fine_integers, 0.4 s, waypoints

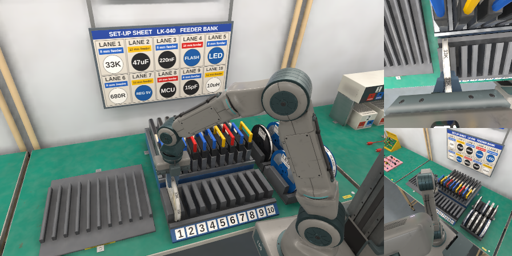R 433 -273 135, 1 0 -100, -99 -11 -1, 13. Base. Camera 507 362 827, -17 -80 -58, -98 19 3
43309,-27316,13500,-23344,20982,-108,1257,0,0,0

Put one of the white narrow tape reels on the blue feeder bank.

43324,-27330,13490,-23301,21097,-79,2255,84,0,10
